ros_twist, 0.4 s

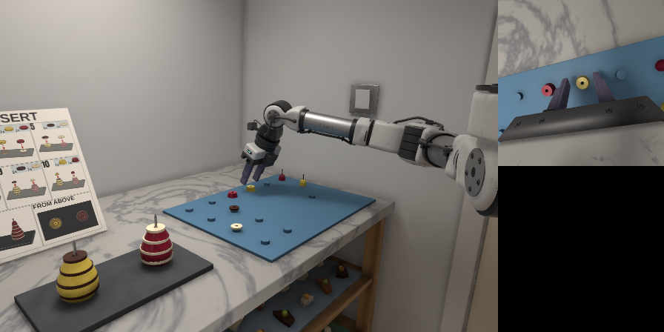R 905 -184 45, 43 3 -90, 5 -100 -1, 44. Base. Camera 174 530 352, 70 -67 -25, -69 -72 2

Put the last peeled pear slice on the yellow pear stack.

twist: {linear: {x: 0.001, y: 0.000, z: -0.012}, angular: {x: 0.00, y: 0.00, z: 0.00}}
gripper: {position: 0.044}
cmd_vel: {linear: {x: 0.000, y: 0.000}, angular: {z: 0.000}}
